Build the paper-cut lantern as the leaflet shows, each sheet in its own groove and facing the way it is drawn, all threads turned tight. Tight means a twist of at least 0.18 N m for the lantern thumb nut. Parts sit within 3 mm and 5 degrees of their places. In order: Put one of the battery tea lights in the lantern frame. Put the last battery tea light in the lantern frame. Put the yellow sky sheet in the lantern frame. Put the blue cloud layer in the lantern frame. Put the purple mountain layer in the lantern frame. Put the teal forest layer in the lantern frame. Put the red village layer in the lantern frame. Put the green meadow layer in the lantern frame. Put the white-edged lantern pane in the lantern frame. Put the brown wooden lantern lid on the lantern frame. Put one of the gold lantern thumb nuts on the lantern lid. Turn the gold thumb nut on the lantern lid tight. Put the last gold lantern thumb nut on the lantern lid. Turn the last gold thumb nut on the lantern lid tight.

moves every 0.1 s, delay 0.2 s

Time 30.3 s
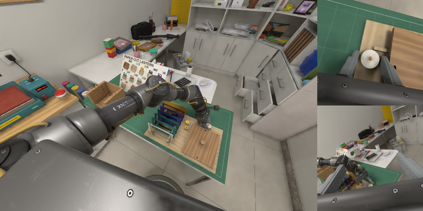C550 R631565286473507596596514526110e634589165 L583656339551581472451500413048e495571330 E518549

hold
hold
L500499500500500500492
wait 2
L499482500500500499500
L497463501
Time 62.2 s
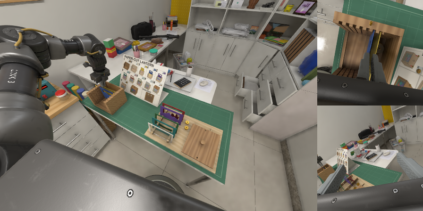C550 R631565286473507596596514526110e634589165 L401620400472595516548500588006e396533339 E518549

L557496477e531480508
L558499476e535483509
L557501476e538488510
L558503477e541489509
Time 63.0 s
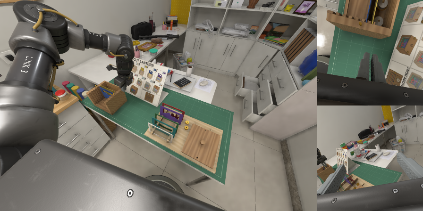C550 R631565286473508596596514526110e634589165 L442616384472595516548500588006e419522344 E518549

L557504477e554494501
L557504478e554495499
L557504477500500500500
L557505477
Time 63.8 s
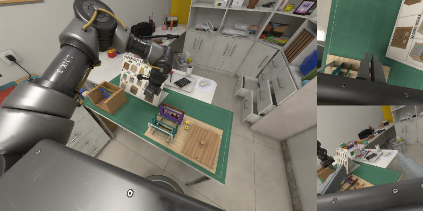C550 R631565286473507596596514526110e634589165 L487619366472595515548500588006e457521344 E518549

L552513478
L534510486500501500500
L516505494
hold
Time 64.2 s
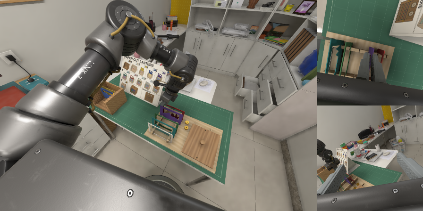C550 R631565286473507596596515526110e634589165 L508623357471595515548500588006e477523338 E518549

hold
hold
hold
L501510501500500500512
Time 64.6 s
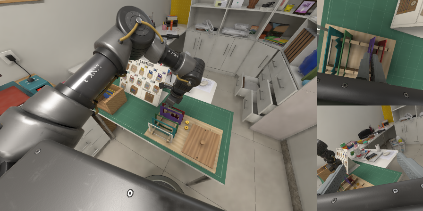C550 R631565286473507596596514526110e634589165 L512624356471595516549500587006e481525337 E518549

L501519502
L500525501
L499521500
L499513499
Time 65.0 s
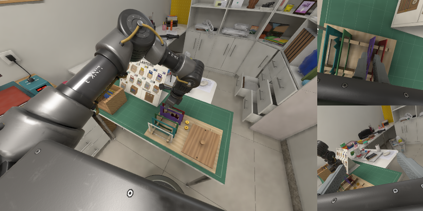C550 R631565286473507596596514526110e634589165 L512627356471595516549500587018e482527337 E518549

hold
hold
hold
hold
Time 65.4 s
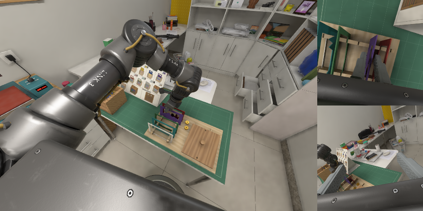C550 R631565286473507596596514526110e634589165 L512633356471595516549500587018e483531338 E518549

L500500500500500500482
hold
hold
hold
hold
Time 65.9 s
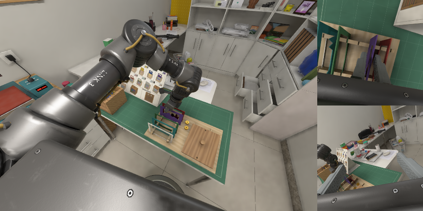C550 R631565286473507596596514526110e634589165 L512633356471595516549500587009e483531338 E518549

L499500500
L498488501
L497466502
L490450506
L478449511
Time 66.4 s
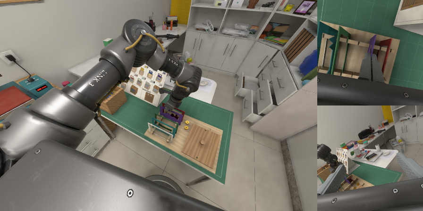C550 R631565286473507596596514526110e634589165 L512632356471595516549500587001e482531338 E518549

L464457519e462465503
L457464524499499499500e456469504
L453468527e454473503
L452470526e454477502
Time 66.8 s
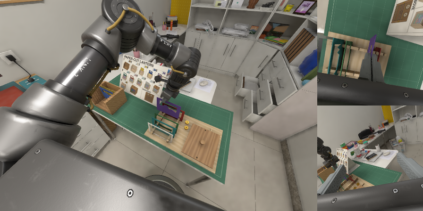C550 R631565286473507596596514526110e634589165 L505614360472595516549500587001e473518338 E518549

L451471525500500500500e454480501
L450474524500500499500e454482499
L447478523
L445481522
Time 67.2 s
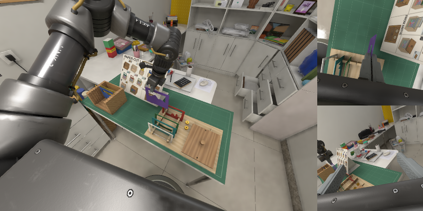C550 R631565286473507596596514526110e634589165 L488603369473595515548500588001e456508339 E518549

L444485520
L443488519500500499500
L441492517e454496494
L440493516499500499500
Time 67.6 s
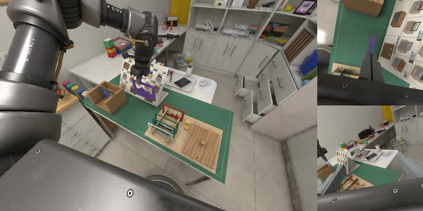C550 R631565286473507596596514526110e634589165 L468595378474595515548500588001e438504338 E518549

L440494515
L440494516
L441495516500500500500
L440495516e466503490
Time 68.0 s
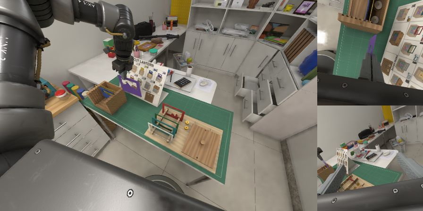C550 R631565286473507596596514526110e634589165 L445592384475596514548500588001e421503336 E518549

L440495515500500499500e469503490
L440495515e470506491
L441496515e472511494
L441500516500500500500e475516497
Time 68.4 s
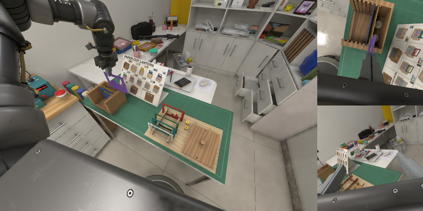C550 R631565286473507596596514526110e634589165 L423590390476596513548500588001e408504332 E518549

L447508516e480520501
L458519516e486524505
L472521512e491521506
L486514507e495514504
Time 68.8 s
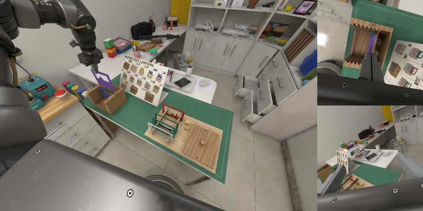C550 R631565286473507596596514526110e634589165 L401590396477596513549500587001e398510331 E518549

hold
hold
hold
hold
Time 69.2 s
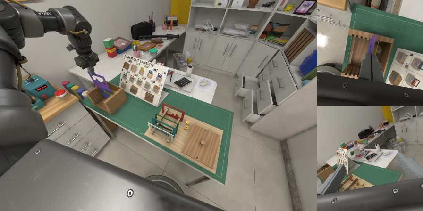C550 R631565286473508596596514526110e634589165 L394596399477596513549500587001e396515332 E518549

hold
hold
L501500500
hold
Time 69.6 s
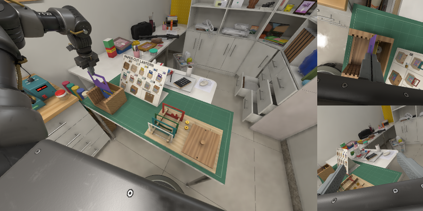C550 R631565286473508596596514526110e634589165 L394596399477596513549500587001e396515332 E518549

hold
hold
L500505500
L500510500500499499500
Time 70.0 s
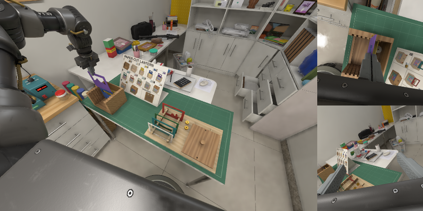C550 R631565286473507596596514526110e634589165 L394596399476596513549500587001e396515332 E518549

L500513500e494512502
L499511500e494512502
L497508501
L496507501
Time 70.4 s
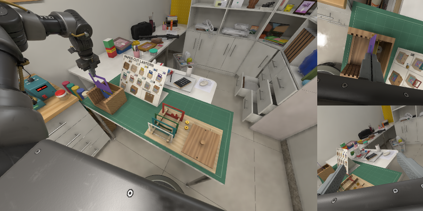C550 R631565286473507596596514526110e634589165 L394599399477596513548499588001e395518333 E518549

L499506501502501502500
L503507499503501504500
L503512498503500505500
L503519498
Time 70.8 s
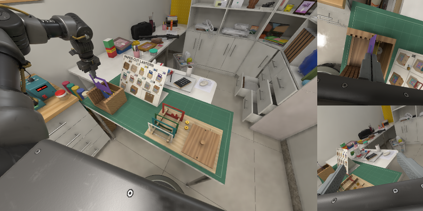C550 R631565286473507596596514526110e634589165 L394602399476596514548499588001e394520333 E518549

L502532499501500502500e497521506
L502542500e496528507
L501549499e496533508
L500549499e495537507
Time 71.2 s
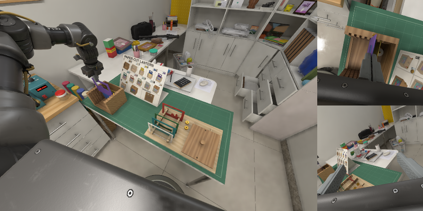C550 R631565286473507596596514526110e634589165 L395610399472595516548499588001e393523334 E518549

L500540500e495535505
L500528500
L500517500
L501510499
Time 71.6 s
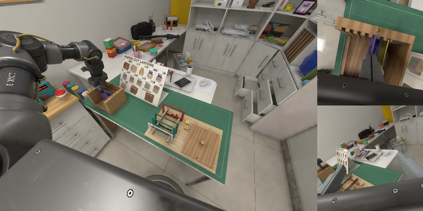C550 R631565286473508596596514526110e634589165 L395627398472595516548499588001e392537336 E518549

hold
L500502500
hold
hold
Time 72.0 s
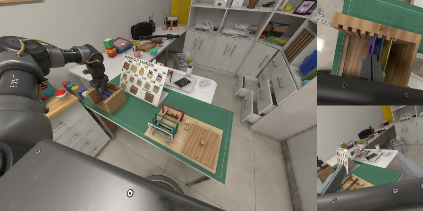C550 R631565286473507596596514526110e634589165 L395631399472594517548499588001e391540337 E518549

L500501500499500500510
L500501500500500500507
hold
hold
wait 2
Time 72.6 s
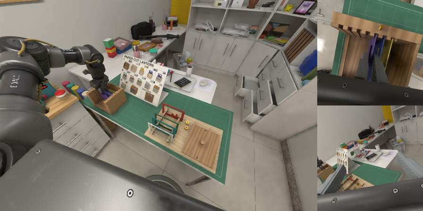C550 R631565286473507596596514526110e634589165 L395631398472594517548499588006e391540337 E518549

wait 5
L499499500
hold
hold
hold
L500482500
L503466498
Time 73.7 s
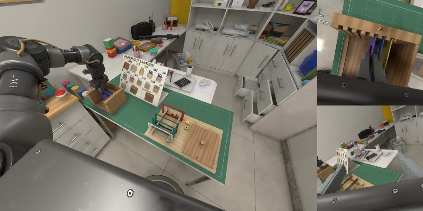C550 R631565286473507596596514526110e634589165 L395631398472595517548499588006e391540337 E518549

L516460490
L531470479499500500500
L544480472e506484500
L549488470e514479503
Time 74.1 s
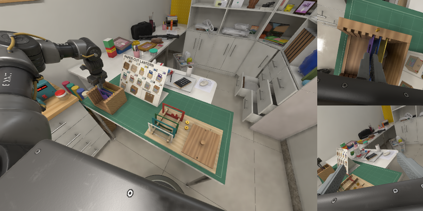C550 R631565286473508596596514526110e634589165 L397621397472595517548498588006e390535335 E518549

L552493469e520479506
L551496468e524478507
L552499467e528482509
L553501466499500499500e534479509
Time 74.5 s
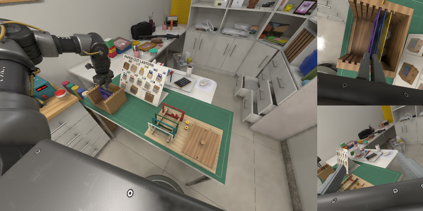C550 R631565286473508596596514526110e634589165 L414615387472595517549499587006e394528336 E518549

L552503466e536483510
L552504467e538489511
L552505467e542494512
L552506467498500499500e548489509
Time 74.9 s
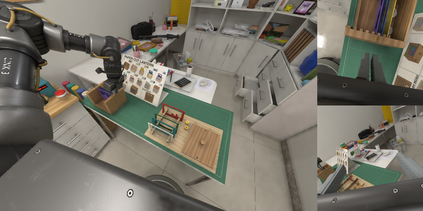C550 R631565286473508596596514526110e634589165 L433615375472595517549499587006e405521339 E518549

L552505467e551488507
L551504467e551492506
L552504467e551498506
L552505467e553501504
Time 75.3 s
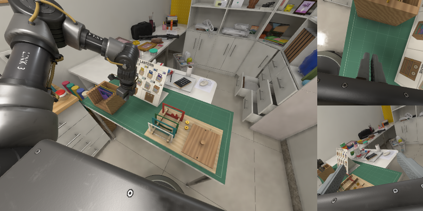C550 R631565286473508596596514526110e634589165 L453617362473595516549499587006e423517343 E518549

L552505468e554502501
L551505468e554502498
L551506468499500499500e558495491
L551508467e559496488
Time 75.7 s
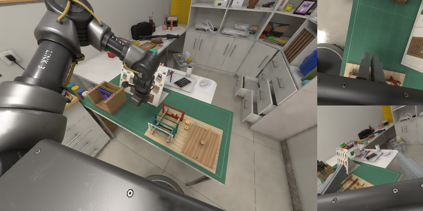C550 R631565286473508596596514526110e634589165 L472619350473595515548500587006e443517344 E518549

L550510468e558503487
L548512470e551511489
L532509480
L514505491
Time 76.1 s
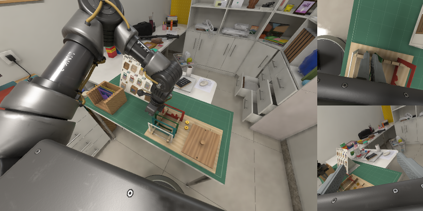C550 R631565286473508596596514526110e634589165 L489621340473595515548500587006e465517341 E518549

L501501499
hold
hold
hold
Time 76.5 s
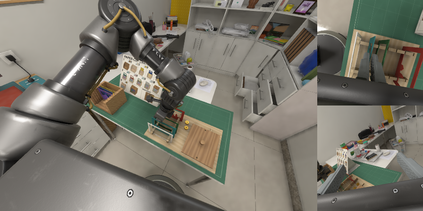C550 R631565286473507596596515526110e634589165 L499624333474595515548500588006e473519339 E518549

L501510501500500500512
L501519502
L500524502
L499520500
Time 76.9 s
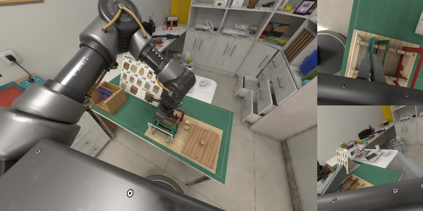C550 R631565286473507596596514526110e634589165 L499625333474595515548500587008e473520339 E518549

L499513499
hold
hold
hold
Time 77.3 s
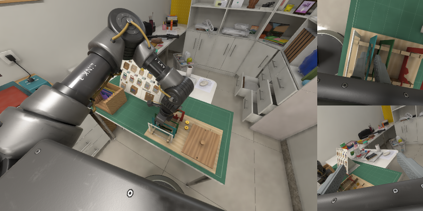C550 R631565286473508596596514526110e634589165 L499632333474595514548500587018e475527340 E518549

hold
L500499500500500500482
hold
hold
hold
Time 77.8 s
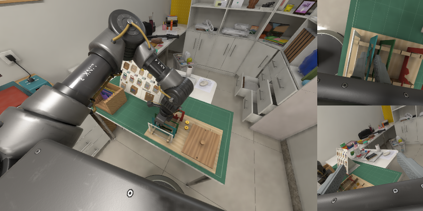C550 R631565286473507596596514526110e634589165 L499633333474595515548500588014e475527340 E518549

L499489501
L497468502
L490451506e478459493
L478449511e465456495
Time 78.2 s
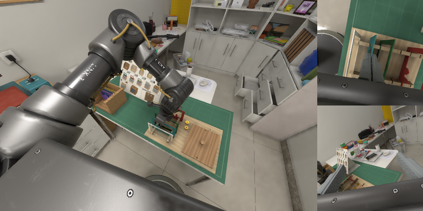C550 R631565286473507596596514526110e634589165 L499633333474595515548500587001e475526340 E518549

L466457518e454463498
L458465523499500499500e446471500
L454470526
L453470526
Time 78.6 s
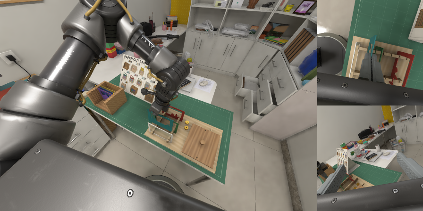C550 R631565286473507596596514526110e634589165 L492614337474595515549500587001e463511339 E518549

L452472526
L453474526500500500500
L451478528
L450481529499500499500e447493489
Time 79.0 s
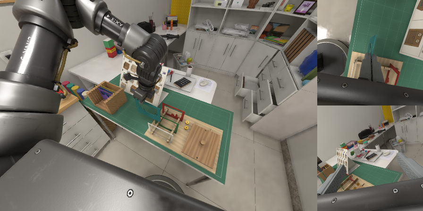C550 R631565286473507596596514526110e634589165 L475603347475596514549500587001e442503338 E518549

L449485530e451496488
L448487531e454499488
L449491530500500500500e458504490
L449493530e461506490
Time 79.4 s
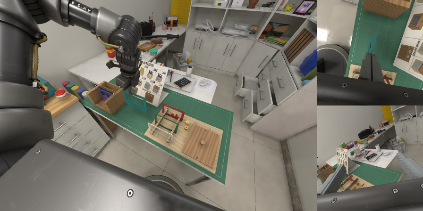C550 R631565286473507596596514526110e634589165 L457596357476596513549500587001e421500334 E518549

L448494531500500500500e464508490
L447494532500500500500e468508490
L448494531e472508491
L448495531500500499500e476507492
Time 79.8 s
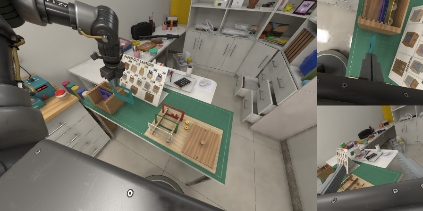C550 R631565286473507596596514526110e634589165 L440593367477597512549500587001e406503330 E518549

L448494532
L448494532
L449497532
L450501531500500500500
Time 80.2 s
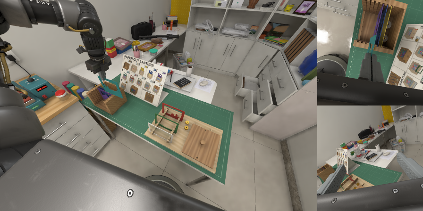C550 R631565286473507596596514526110e634589165 L418591380478597512549500587001e396506327 E518549

L454509528
L461518523
L475520515
L487513508
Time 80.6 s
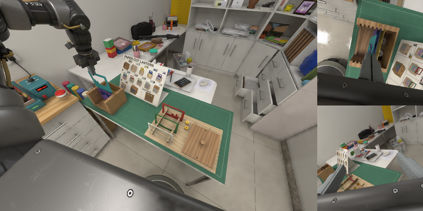C550 R631565286473507596596514526110e634589165 L399591392479597511549501587001e394510328 E518549

hold
hold
hold
hold
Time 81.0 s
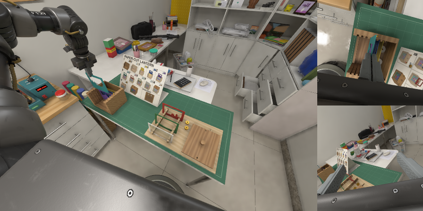C550 R631565286473508596596514526110e634589165 L392596395479597511549501587001e393514330 E518549

hold
L500501501
hold
hold
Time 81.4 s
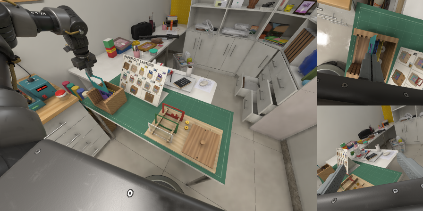C550 R631565286473508596596514526110e634589165 L392596395479597511549500587001e393514330 E518549

hold
hold
L500505500501500499500e494506499
L501510499502500499500e490511499
L500513499e490512499
